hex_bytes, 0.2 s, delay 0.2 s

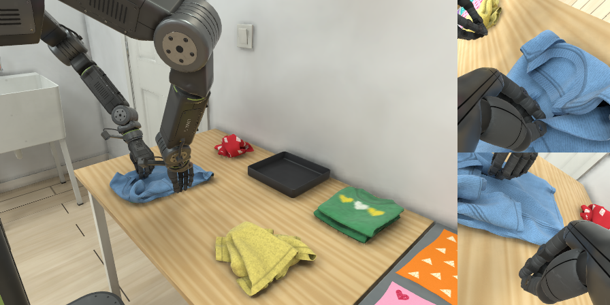R -150 478 796, 0 100 0, -5 0 100, 0, tips 12 35 103, 18 42 105, 3 42 105, -10 42 102, -23 44 92. L -297 519 953, -3 100 4, -65 -5 76, 0, tips 13 -37 102, 17 -48 105, 4 -46 104, -10 -44 102, -24 -45 92. Base. Camera 1311, 0 42 91, 100 1 0

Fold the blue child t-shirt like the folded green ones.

800800800800800800FFF800800800800800800800800800800800800800800800800825780800800800FFF8008008008018117FB800800800800800800800800800800800800
